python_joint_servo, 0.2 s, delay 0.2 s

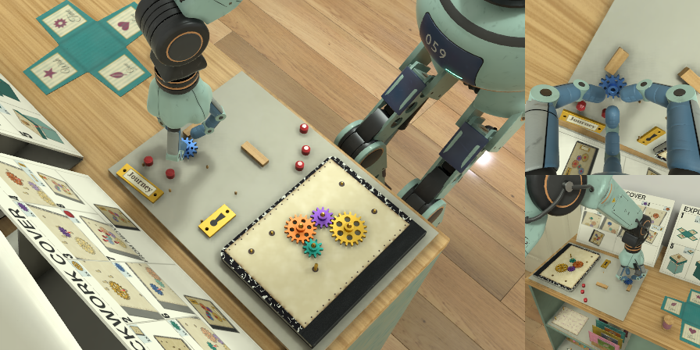R joints 8 42 81 1 48 -112, 561 -85 836, 1 -1 -100, -23 97 -1, 20, tips 0 -18 132, 16 9 132, -16 9 132. Torso joints 240. Camera 839 442 1713, -33 -39 -86, -80 60 3
arm.servo_j([0.141, 0.730, 1.405, 0.022, 0.836, -1.954])
arm.gripper.move(0.020)
arm.move_thumb(0.000, -0.018, 0.132)
arm.move_index(0.016, 0.009, 0.132)
arm.move_middle(-0.016, 0.009, 0.132)
torso.move(0.240)

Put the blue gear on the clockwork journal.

arm.servo_j([0.140, 0.761, 1.405, 0.023, 0.804, -2.032])
arm.move_index(0.015, 0.008, 0.132)
